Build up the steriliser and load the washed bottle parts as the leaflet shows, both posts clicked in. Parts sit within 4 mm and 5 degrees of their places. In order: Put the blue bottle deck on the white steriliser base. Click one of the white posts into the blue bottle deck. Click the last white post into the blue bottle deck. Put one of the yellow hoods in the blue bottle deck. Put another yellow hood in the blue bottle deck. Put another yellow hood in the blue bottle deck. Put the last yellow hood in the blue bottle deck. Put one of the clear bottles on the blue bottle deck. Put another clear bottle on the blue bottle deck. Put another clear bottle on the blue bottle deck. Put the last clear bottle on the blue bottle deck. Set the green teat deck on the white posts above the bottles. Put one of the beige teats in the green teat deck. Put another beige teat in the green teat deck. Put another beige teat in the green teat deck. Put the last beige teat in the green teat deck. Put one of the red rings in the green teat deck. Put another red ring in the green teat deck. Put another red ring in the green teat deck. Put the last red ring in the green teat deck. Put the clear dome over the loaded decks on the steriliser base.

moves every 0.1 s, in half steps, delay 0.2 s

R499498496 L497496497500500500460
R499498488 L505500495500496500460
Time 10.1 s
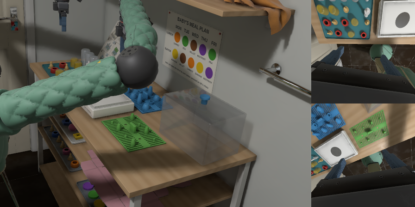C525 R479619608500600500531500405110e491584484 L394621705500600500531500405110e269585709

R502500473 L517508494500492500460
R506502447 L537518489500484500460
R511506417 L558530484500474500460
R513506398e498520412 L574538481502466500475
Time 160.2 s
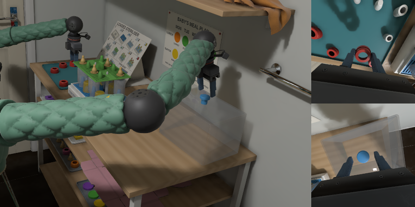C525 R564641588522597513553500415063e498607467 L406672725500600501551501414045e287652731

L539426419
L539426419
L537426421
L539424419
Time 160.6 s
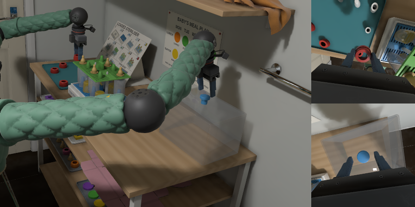C525 R564641588522597513553500415063e498607467 L415657709500600501551501414045e299638735

L538430417e571424506
L539436413
L543456410
L546474405
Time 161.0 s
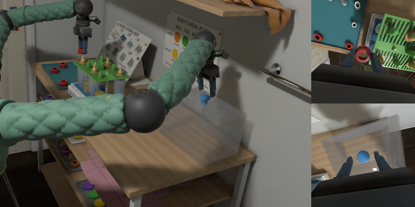C525 R564641588522597513553500415063e498607467 L423642691500600501551501414045e313621736

L547488401
L548494398e589432485
L550498398e594438482
L550500396e599438477
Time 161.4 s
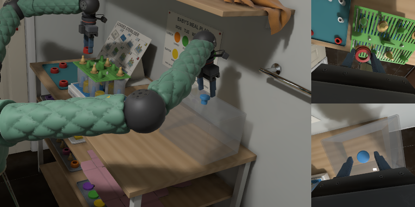C525 R564641588522597513553500415063e498607467 L433637671499600501551501414045e330604733

L548502398e598438471
L548504398e599442467
L544514408e593454468
L536524424e581468471
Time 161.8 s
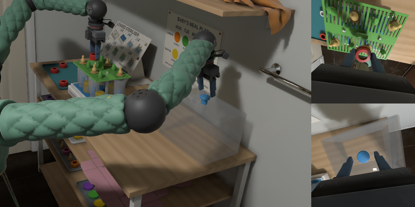C525 R564641588522597513553500415063e498607467 L444638649499600501551501414045e350590727

L523528449e558488484
L511522475e534502494
L502510491
hold
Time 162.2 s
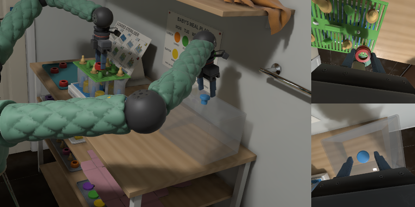C525 R564641588522597513553500415063e498607467 L451643636499600501551501414045e361586723

hold
hold
L500508498
L500520500
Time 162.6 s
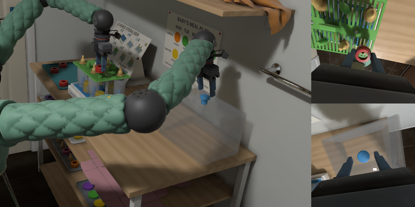C525 R564641588522597513553500415063e498607467 L452644635500600500551500414045e361586723

L500530500
L500532498500500498500
L500522498
L497510497500500500512
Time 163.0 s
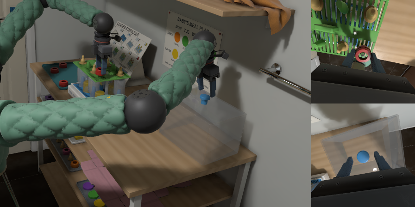C525 R564641588522597513553500415063e498607467 L452650636500600500551501414045e362588723

hold
L499498496
hold
L500496498
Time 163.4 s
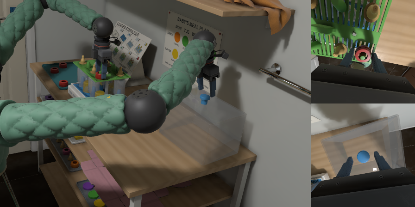C525 R564641588522597513553500415063e498607467 L452652636500600500551500414057e362588724

L498482499
L498464499500500500507e506498499
L496438501e499490496
L490420509e489486496
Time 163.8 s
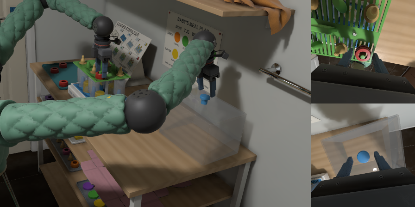C525 R564641588522597513553500415063e498607467 L452649636500600500551500414064e362587723

L476424528e466498506
L462448550e449518518
L449474572e431542530
L440492584e422556535
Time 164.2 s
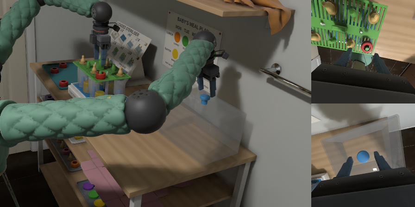C525 R564641588522597513553500415063e498607467 L448636640500600500551500414064e356585724

L436504587e418566534
L436504587e419570529
L436502587e420576525
L438502584
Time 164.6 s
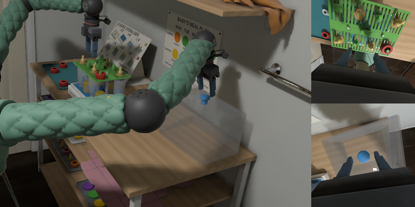C525 R564641588522597513553500415063e498607467 L434635661500600500551499414064e332601732

L436502587
L436504587
L436514585
L441524582
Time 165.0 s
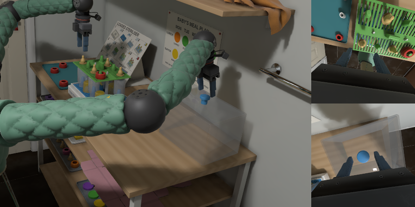C525 R564641588522597513553500415063e498607467 L420636680500600500551499414064e313618735

L444538577
L447552574
L447560572
L447560572e439582484
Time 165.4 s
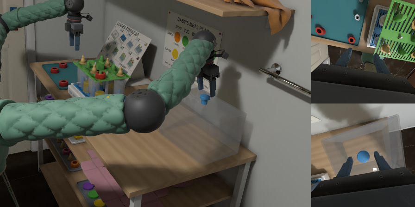C525 R564641588522597513553500415063e498607467 L408645698500600500551500414064e298638735

L447560572e444576478
L447560572e441572475
L448558570e448566473
L447562572e448562469
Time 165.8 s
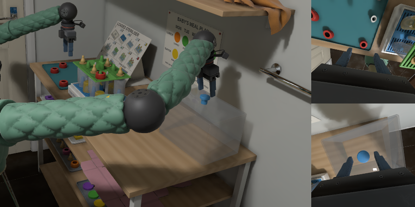C525 R564641588522597513553500415063e498607467 L398657712500600500551500414064e287653731

L449560572e451556468
L449560572e453550468
L449558572e458546469
L447560572e460542468
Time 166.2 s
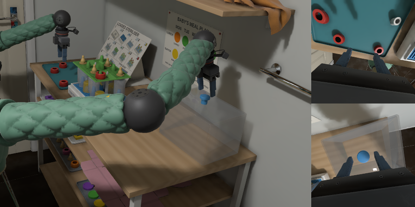C525 R564641588522597513553500415063e498607467 L386672729500600500551500414064e272671722

L450556569e462536470
L457550561e472524476
L467536545e482514484
L479520525e492504494
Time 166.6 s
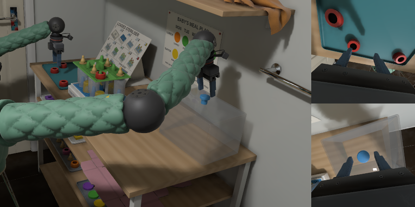C525 R564641588522597513553500415063e498607467 L375685745500600500551500414064e264680714

L490508511
hold
hold
hold
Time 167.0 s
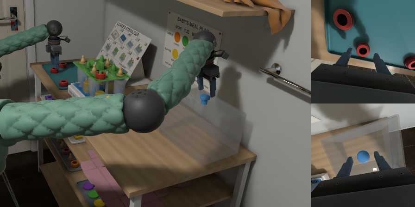C525 R564641588522597513553500415063e498608467 L373689748500600500551500414064e262682713

L499506496
L497516497
L497524497
L497526497
L497520497
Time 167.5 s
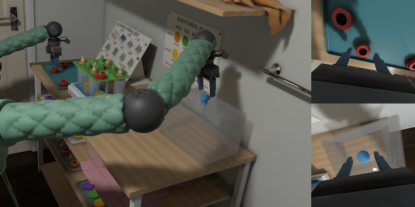C525 R564641588522597513553500415063e498607467 L373692748500600500551500414064e261683712

L500508498
L500500498
L500498498
L500498498500500500460
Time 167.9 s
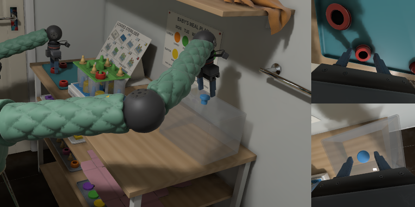C525 R564641588522597513553500415063e498607467 L373696748500600500551500414064e260684711

L500496498500500500460
L497496497500500500460
L497496497500500500490
L500494498500500500490
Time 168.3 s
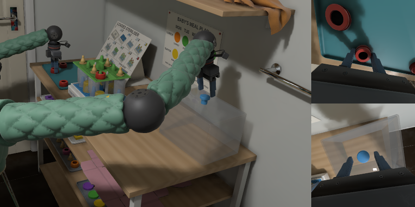C525 R564641588522597513553500415063e498607467 L373696748500600500551500414046e260684711

L503482495500500500490
L506468490
L520452479
L536438463e533460535
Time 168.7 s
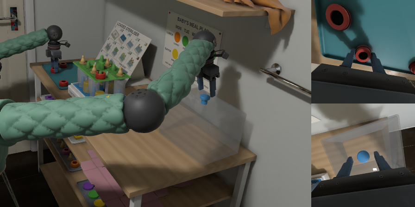C525 R564641588522597513553500415063e498607467 L373694748500600500551500414046e261683712

L553436446e541450542
L563438436e552444545
L568440433e558434548
L570440432500500498500
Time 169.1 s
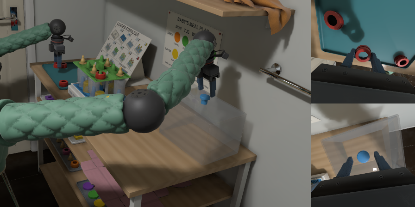C525 R564641588522597513553500415063e498607467 L382682739500600500551500414046e269674719

L568440433
L568440431
L568442431
L568442433
